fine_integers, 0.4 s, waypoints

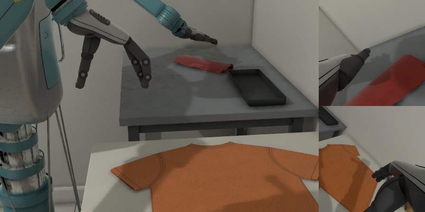R 331 -460 1074, 0 0 -100, 100 0 0, 96, tips 15 -12 123, 21 106 124, 4 106 125. L 634 389 866, 21 3 -98, -73 -66 -18, 29, tips 55 -104 74, 26 -142 99, 4 -153 102. Base. Camera 372 -1208 1330, 6 92 -38, 100 -7 -3
33141,-45992,107355,22208,22218,7,9600,1503,-1202,12308,2122,10563,12425,405,10632,12533,63378,38921,86642,-27433,12393,-2704,2874,5525,-10386,7428,2636,-14194,9913,434,-15327,10232,0,0,0

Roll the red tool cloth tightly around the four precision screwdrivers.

33178,-46024,107329,22213,22215,0,9600,1500,-1198,12309,2123,10560,12426,403,10630,12534,59225,35300,81119,-24853,13006,-6510,2990,5566,-10368,7484,2718,-14421,9681,437,-15335,10222,3,0,0
